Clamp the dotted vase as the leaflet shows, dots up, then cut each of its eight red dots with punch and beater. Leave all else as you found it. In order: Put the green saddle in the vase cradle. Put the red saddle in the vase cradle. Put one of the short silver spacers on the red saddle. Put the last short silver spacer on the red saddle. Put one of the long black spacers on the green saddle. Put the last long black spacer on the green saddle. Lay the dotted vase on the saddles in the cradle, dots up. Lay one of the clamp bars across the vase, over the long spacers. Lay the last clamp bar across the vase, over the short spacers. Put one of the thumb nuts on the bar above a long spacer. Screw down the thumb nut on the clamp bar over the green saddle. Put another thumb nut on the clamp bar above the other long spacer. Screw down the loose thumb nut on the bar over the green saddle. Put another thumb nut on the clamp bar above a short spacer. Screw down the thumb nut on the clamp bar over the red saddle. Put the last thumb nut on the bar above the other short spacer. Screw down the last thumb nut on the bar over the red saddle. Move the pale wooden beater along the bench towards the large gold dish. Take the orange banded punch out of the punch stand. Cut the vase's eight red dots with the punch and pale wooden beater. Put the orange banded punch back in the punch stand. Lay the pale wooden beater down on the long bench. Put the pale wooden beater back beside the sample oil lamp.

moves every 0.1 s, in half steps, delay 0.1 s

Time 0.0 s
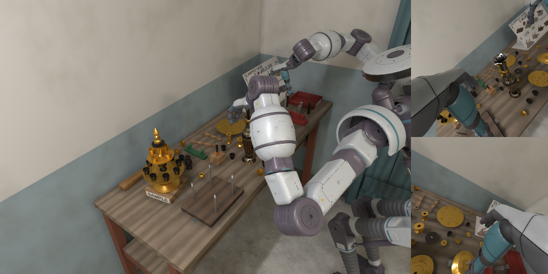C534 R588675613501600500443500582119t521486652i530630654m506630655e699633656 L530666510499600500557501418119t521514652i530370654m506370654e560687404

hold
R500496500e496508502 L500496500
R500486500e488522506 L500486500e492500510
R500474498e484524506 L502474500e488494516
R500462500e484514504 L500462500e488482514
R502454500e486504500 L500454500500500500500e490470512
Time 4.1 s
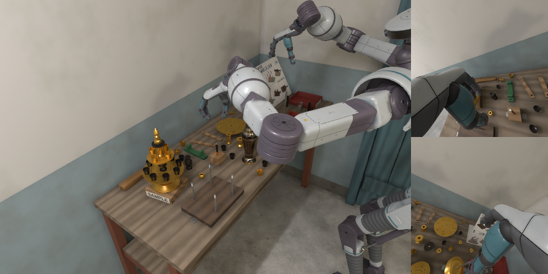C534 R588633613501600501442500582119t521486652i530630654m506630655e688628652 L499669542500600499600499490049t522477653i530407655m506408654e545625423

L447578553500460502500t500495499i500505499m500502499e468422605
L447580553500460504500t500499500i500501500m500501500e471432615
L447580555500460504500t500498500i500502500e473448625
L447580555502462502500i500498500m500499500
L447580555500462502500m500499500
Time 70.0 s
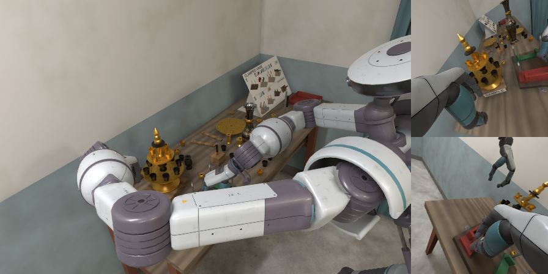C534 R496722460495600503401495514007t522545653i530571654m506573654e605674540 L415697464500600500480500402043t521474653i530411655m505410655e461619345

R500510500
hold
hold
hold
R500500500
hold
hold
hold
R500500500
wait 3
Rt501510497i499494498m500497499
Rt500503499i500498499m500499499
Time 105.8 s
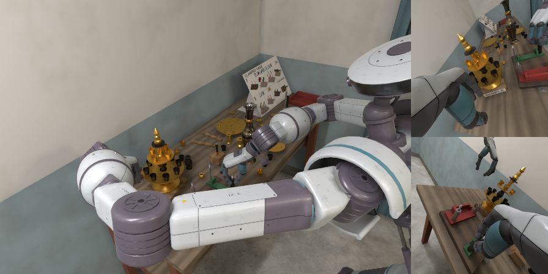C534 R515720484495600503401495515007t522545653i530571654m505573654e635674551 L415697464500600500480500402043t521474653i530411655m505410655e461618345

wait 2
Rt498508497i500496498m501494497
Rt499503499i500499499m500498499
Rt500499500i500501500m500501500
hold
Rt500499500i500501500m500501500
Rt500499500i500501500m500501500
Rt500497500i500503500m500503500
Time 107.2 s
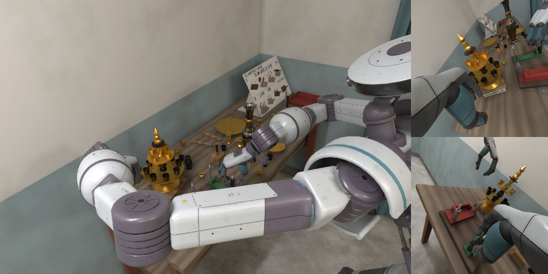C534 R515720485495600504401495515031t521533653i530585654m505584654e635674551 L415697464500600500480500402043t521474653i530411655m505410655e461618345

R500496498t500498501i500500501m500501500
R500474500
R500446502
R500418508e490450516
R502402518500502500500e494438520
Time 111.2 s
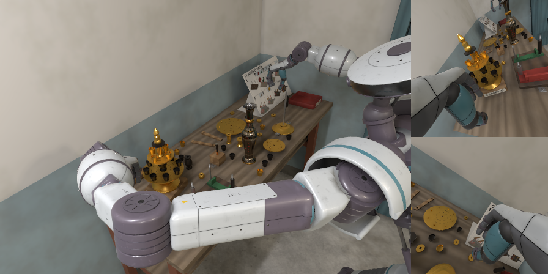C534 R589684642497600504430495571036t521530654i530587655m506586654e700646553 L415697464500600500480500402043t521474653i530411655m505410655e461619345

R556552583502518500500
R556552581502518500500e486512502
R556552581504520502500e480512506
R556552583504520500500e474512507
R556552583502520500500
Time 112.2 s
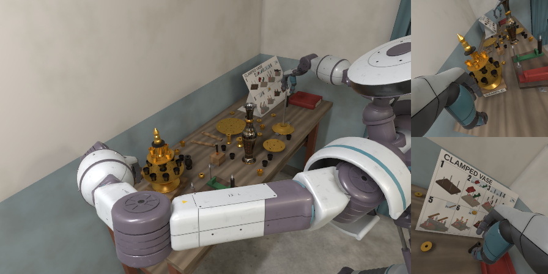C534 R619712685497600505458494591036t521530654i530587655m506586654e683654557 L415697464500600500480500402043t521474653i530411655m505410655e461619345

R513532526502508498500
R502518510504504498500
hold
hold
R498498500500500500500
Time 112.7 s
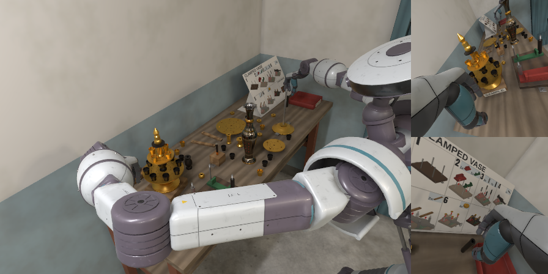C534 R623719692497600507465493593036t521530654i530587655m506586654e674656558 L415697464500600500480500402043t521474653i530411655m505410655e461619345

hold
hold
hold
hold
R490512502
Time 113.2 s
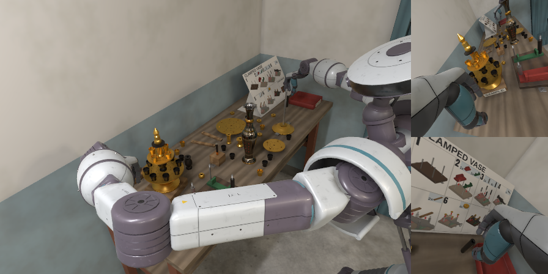C534 R623719692497600507465493593036t521530654i530587655m506586654e674656558 L415697464500600500480500402043t521474653i530411655m505410655e461619345

R482528504
R482540504
R492542504
R498536502
R500526500
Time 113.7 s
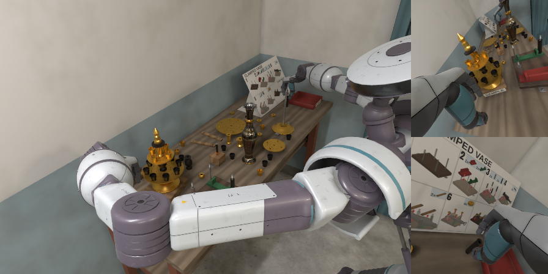C534 R620727693497600507465493593036t521530654i530587655m506586654e667659558 L414697464500600500480500402043t521474653i530411655m505410655e461619345

R500512500
R500504500
hold
Rt500503500i500497500m500498500
Rt500507500i500493500m500495500
hold
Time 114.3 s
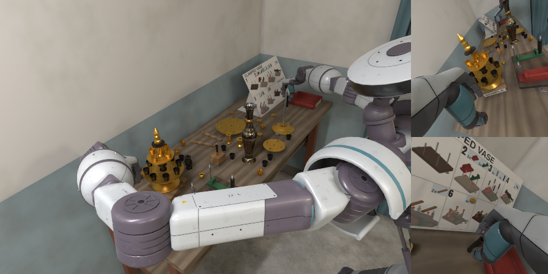C534 R620729693497600507465493593035t521530654i530586655m506586654e665660558 L415697464500600500480500402043t521474653i530411655m505410655e461619345

Rt500506500i500493500m500495500
Rt500505500i500493500m500495500
Rt500505500i500493500m500495500
Rt500505500i500493500m500495500
Rt500506499i500493499m500495500
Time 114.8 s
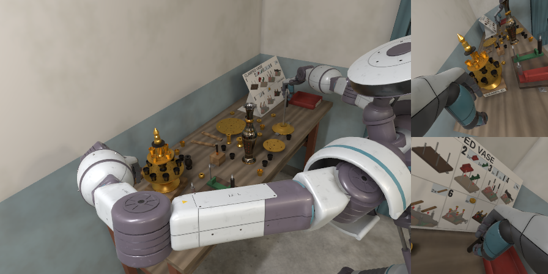C534 R620729693497600507465493593017t521539654i530575655m506578655e665660558 L415697464500600500480500402043t521474653i530411655m505410655e461619345

Rt500506499i500493499m500495500
Rt500501500i500499500m500498500
Rt501505499i500497499m500499499
Rt501511497i500494498m500497498
Rt501515495i500491497m500496498
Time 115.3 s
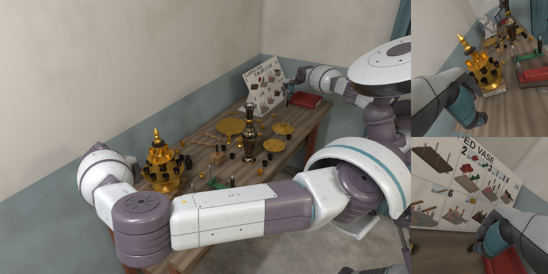C534 R620729693497600507465493593009t521542654i530570655m506574655e665660558 L415697464500600500480500402043t521474653i530411655m505410655e461619345

Rm500495498
Rt501513495i499493497m501493497
Rt501512496
hold
R500496500
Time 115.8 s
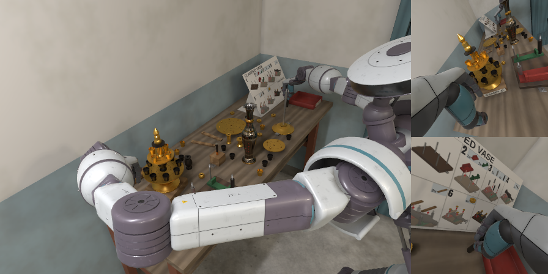C534 R620729693497600507465493593004t522546652i530566654m506575655e665660558 L415697464500600500480500402043t521474653i530411655m505410655e461619345

R496482496
R486466488498498500500e528482499
R463460469e550482499
R441466447498496498500e560488495
R426474432498494498500e556494495
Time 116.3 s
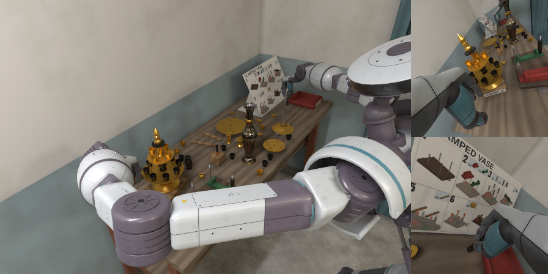C534 R616724690497600506464493593004t522546652i530566653m506575655e671658558 L415697465500600500480500402043t521474653i530411655m505410655e461618345

R418472428498494498500e542490495
R418472426498494498500
R418472426498494498500
R418472426496494498500
R416472426496494500500e498490502
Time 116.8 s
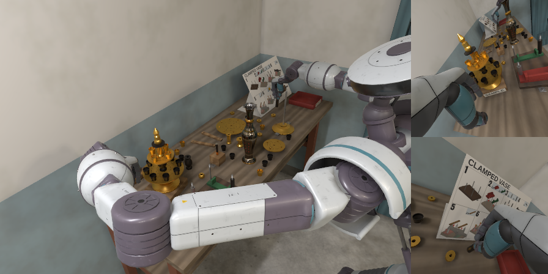C534 R596717671500600506460495591004t522546652i530566653m506575655e682656557 L415697464500600500480500402043t521474653i530411655m505410655e461619345

R418472426496494500500t500512497i500495499m500492497e494488504
R420472426498494498500e490490504
R420474424498492498500e486494504
R420472424498492500500e482494504
R422472422496492500500e478496504
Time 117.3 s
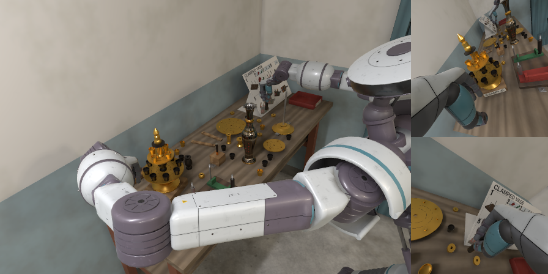C534 R577711653501600504455497589004t522546653i530566654m505574655e680654558 L415697464500600500480500402043t521474653i530411655m505410655e461619345

R422472422496492498500e472496505
R424474422498494498500e472496505
R424474420498494500500e470494505
R428474418498492500500e470496505
R430472418498492500500e466494505
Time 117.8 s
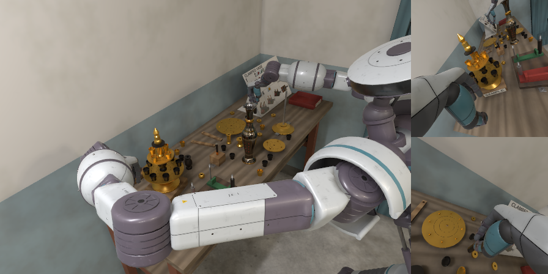C534 R555703630502600503449498586004t522546653i530566654m505574655e674653559 L415697464500600500480500402043t521474653i530411655m505410655e461619345

R430476416498492500500e464496505
R430474416498492500500e462496503
R432478413498492500500e460496503
R434474411500492500500e458494503
R436478409500492500500t499512496m501491496e456496501
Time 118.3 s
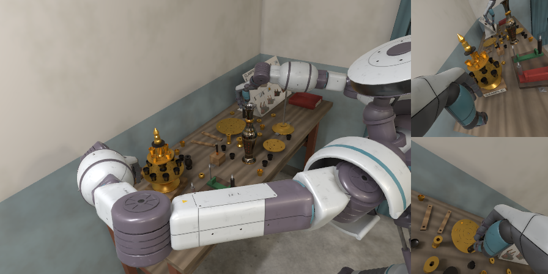C534 R537696608501600502443499582004t522546653i530566654m505574655e665651560 L415697464500600500480500402043t521474653i530411655m505410655e461618345

R438476409500492500500e456496501
R440478407498492500500e454496499
R444482405498492500500e454500499
R444478405500492502500e454496497
R446482403500492502500e452498497
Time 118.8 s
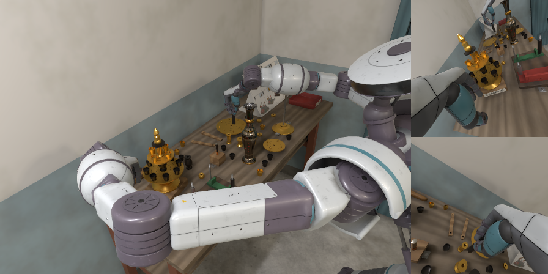C534 R520690583500600503437498578004t522546653i530566654m505574655e653651560 L415697464500600500480500402043t521474653i530411655m505410655e461618345

R448480401500492502500e450496495
R452484399500492500500e448500493
R454482399500492502500e446498491
R456486397500492502500e446498491
R458488397500492502500e444500489
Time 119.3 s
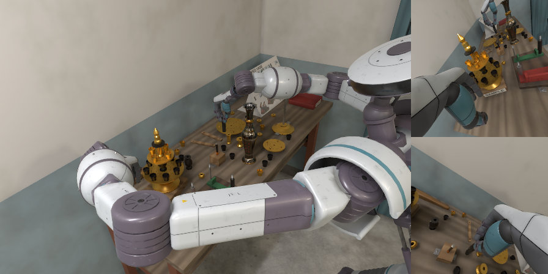C534 R507686557499600503432497573004t522546653i530566654m505574655e639650558 L415697464500600500480500402043t521474653i530411655m505410655e461618345

R460490395500492502500e442500487
R464492393500492502500e442500485
R466494393500492502500e440500481
R468494393502492502500e438502479
R470494395502492502500e437502477
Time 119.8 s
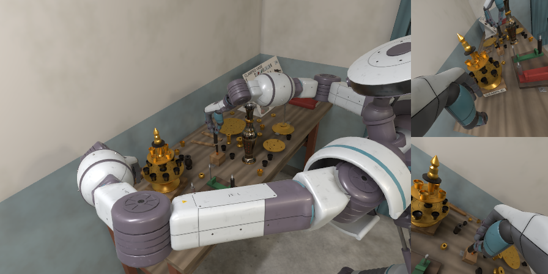C534 R497684529496600504427495568004t522546653i530566654m505574655e624650555 L415697464500600500480500402043t521474653i530411655m505410655e461619345

R474502399500492502500e441504477
R478502410500492502500
R487514438
R493518466500496500500
R500514488
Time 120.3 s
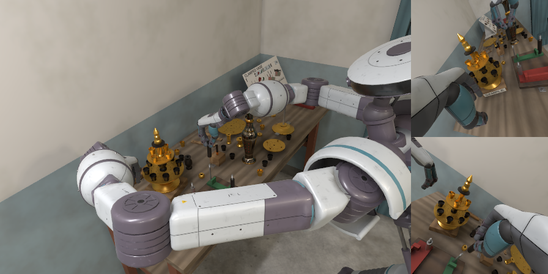C534 R490684505494600505423492563004t522546653i530566654m505574655e610652549 L415697464500600500480500402043t521474653i530411655m505410655e461619345

hold
hold
hold
R496512498502500500500
R494526496502500498500
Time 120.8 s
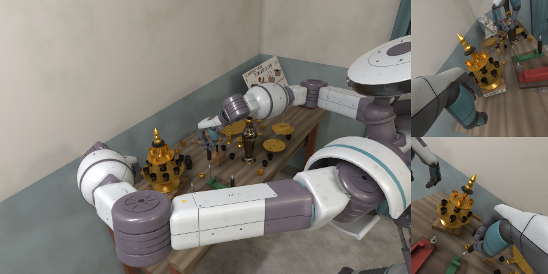C534 R490686504494600505422493562004t522546653i530566654m505574655e610653549 L415697464500600500480500402043t521474653i530411655m505410655e461619345

R494528496502500496500t498512496i499496498m501490495
R496520498502500496500
R500516498
R502514498
R500510500
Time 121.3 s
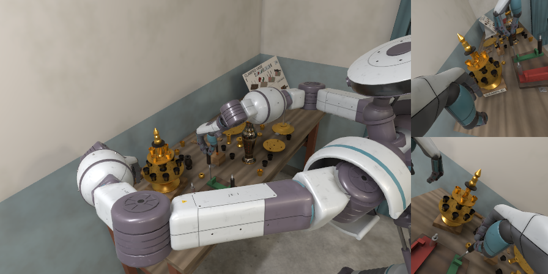C534 R489692503497600506422494562004t521546653i530566654m505574654e608655548 L415697464500600500480500402043t521474653i530411655m505410655e461619345

R500508500e502498502
R500506500
hold
hold
hold
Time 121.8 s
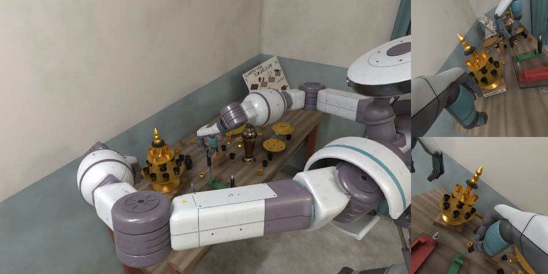C534 R489694503497600506422493562004t521546653i529566654m505574654e608656548 L415697464500600500480500402043t521474653i530411655m505410655e461619345

R500520500
R500540500
R502558502
R500562502e510530496
R500568500e508530496
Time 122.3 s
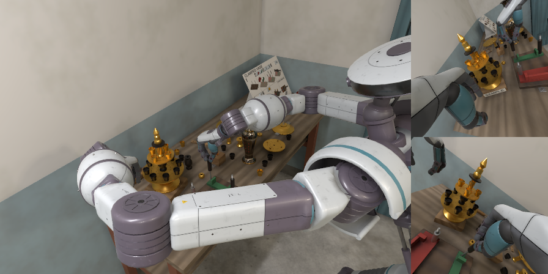C534 R489701503497600506422494562004t521546653i529566654m505574654e609660547 L415697464500600500480500402043t521474653i530411655m505410655e461619345

R500566500i500497499e508530494
R502558500e508530494
R500544502e506522496
R502532500
R500520500
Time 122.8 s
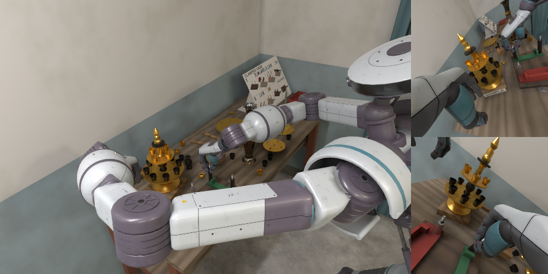C534 R489718503497600506422494562004t521546653i530566654m505574654e611668546 L415697464500600500480500402043t521474653i530411655m505410655e461618345

R500508500
hold
hold
hold
Rt499506498i500499499m501495498
Rt500499500i500499500m500499500
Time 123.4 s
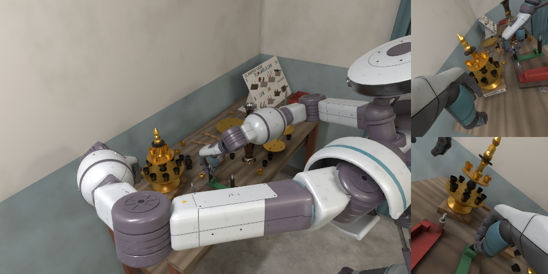C534 R490720503497600506422493562004t521546653i530566654m505574654e611669545 L415697464500600500480500402043t521474653i530411655m505410655e461619345

Ri500501500m500501500
hold
Rt500499500i500502500m500501500
Ri500502500m500501500
Rt500495500i500506500m500505500
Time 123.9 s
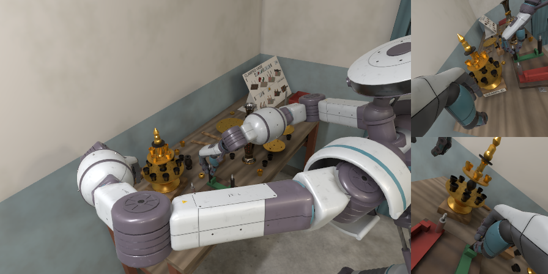C534 R489720503497600506422493562007t521544653i530567654m505576655e611669545 L415697464500600500480500402043t521474653i530411655m505410655e461619345

Rt500490499i500514500m500509499
Rt500489500i500519500m500511500
Rt500491500i500513501
Rm500503500
Rm500499500
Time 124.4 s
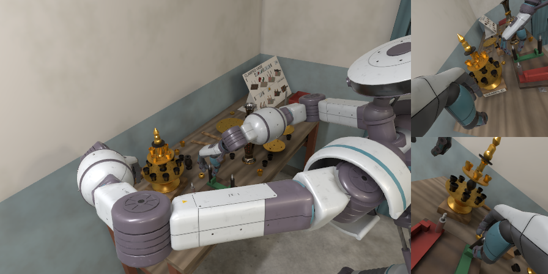C534 R490720503497600506422493562034t521532653i530586654m505588655e611669545 L415697464500600500480500402043t521474653i530411655m505410655e461619345

R500486500t500497500i500501500m500501500
R500464500t500494500i500505500m500505500
R502452498508500496500t500491500i500508500m500509500
R504464496520500488500t500489500i500511500m500511500e462454495
R510478494528500479500t500488500i500511500m500511500
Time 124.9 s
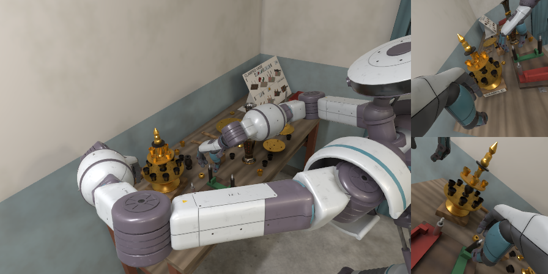C534 R490713503499599510422493562048t521525653i530592655m505593654e610666546 L415697464500600500480500402043t521474653i530411655m505410655e461619345

R516482498532502477500t500488500i500511500m500511500
R524486503531502475500t500488500i500511500m501511500
R530488509531502475500t500488500i500511500m501511500
R538490517529500473500t500488500i500512500m500511500e472456493
R542492521529500473500t500489500i500511500m500510500e480456496
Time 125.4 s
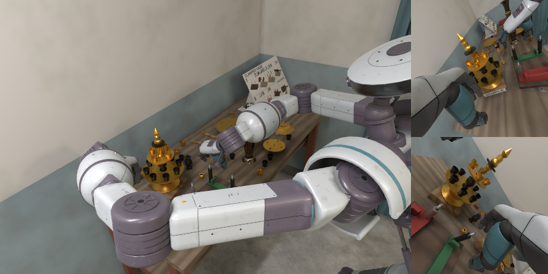C534 R497709505519591537421492561083t521507653i530609655m506611655e599655543 L415697464500600500480500402043t521474653i530411655m505410655e461618345

R547496527529498475500m500506500e488460500
R551502529529494475500e498466504
R557506533529490475500e506468508
R559510535530488477500e512472510
R561518535530488479500e514474512
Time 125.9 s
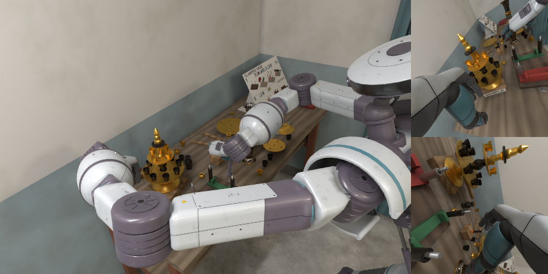C534 R509707513533574559417493555100t521497653i530618655m506618655e597645543 L415697464500600500480500402043t521474653i530411655m505410655e461618345

R559522535530486479500e514474512
R559526533530484481500e514478510
R557530535530482481500e516480510
R553532537530482483500e512482508
R551534539530484483500e506486504
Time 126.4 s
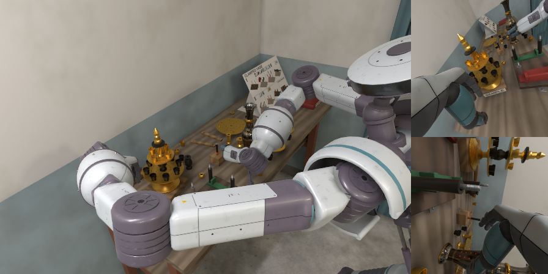C534 R527713524533546583408496539100t521497653i530618655m506618655e601638547 L415697464500600500480500402043t521474653i530411655m505410655e461619345

R543532541530486483500e502488502
R531526543528490483500e496488498
R523520542520494488500
R517514538510496494500
R511508528
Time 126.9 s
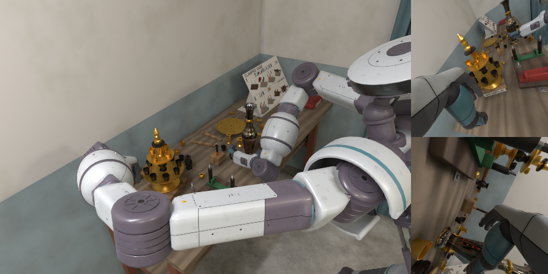C534 R536719536528521594404500529100t521497653i530618655m506618655e602635547 L415697464500600500480500402043t521474653i530411655m505410655e461619345

R504504514500500500500
hold
hold
hold
hold
